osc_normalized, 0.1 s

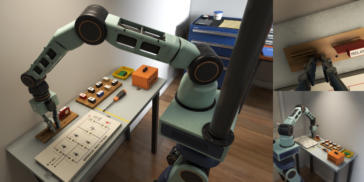R 591 276 31, 1 1 -100, 1 -100 -1, 17. Base. Camera -75 551 655, 45 -67 -59, -85 -53 -4

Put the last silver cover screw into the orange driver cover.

[0.000, 0.000, 0.000, 0.000, 0.000, 0.000, 0.89, 0.000, 0.000, 0.000]
